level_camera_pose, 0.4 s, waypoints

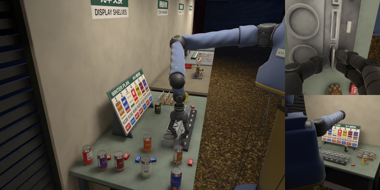R 222 717 1069, 5 100 -2, 94 -5 -33, 15, tips 0 -20 176, 15 18 178, -15 18 178. Base. Camera 797, -1 38 92, 100 1 0
R556679517505600498594495467015t500500500i500500500m500500500 B500500500

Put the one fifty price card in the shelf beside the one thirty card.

R556673522505600498594495467015
